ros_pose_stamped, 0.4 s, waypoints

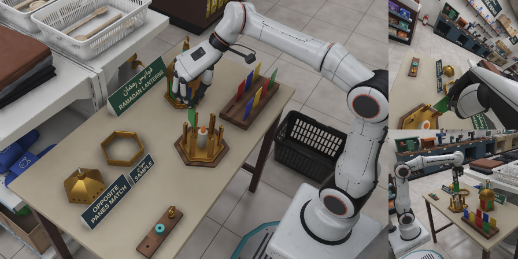R 586 42 258, 2 2 -100, 54 84 3, 0, tips 21 56 176, 33 76 178, 9 76 177, -14 61 79, -31 59 72. Base. Camera 155 743 1059, 34 -57 -75, -83 -56 5
pose: {position: {x: 0.5865, y: 0.0424, z: 0.2584}, orientation: {x: 0.284, y: 0.959, z: 0.012, w: 0.006}}
gripper: {position: 0.0000}
thumb: {thumb_x: 0.0212, thumb_y: 0.0560, thumb_z: 0.1759}
index: {index_x: 0.0334, index_y: 0.0756, index_z: 0.1779}
middle: {middle_x: 0.0093, middle_y: 0.0764, middle_z: 0.1771}
ring: {ring_x: -0.0145, ring_y: 0.0609, ring_z: 0.0791}
little: {little_x: -0.0311, little_y: 0.0590, little_z: 0.0718}
base: {forward: 0.0000, left: 0.0000, turn_left: 0.000}

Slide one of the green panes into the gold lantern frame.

pose: {position: {x: 0.5874, y: 0.0502, z: 0.2391}, orientation: {x: 0.260, y: 0.965, z: 0.019, w: 0.002}}
thumb: {thumb_x: 0.0222, thumb_y: 0.0644, thumb_z: 0.1732}
index: {index_x: 0.0323, index_y: 0.0709, index_z: 0.1762}
middle: {middle_x: 0.0085, middle_y: 0.0732, middle_z: 0.1756}
ring: {ring_x: -0.0145, ring_y: 0.0606, ring_z: 0.0791}
little: {little_x: -0.0303, little_y: 0.0586, little_z: 0.0723}
base: {forward: -0.0001, left: 0.0000, turn_left: 0.000}
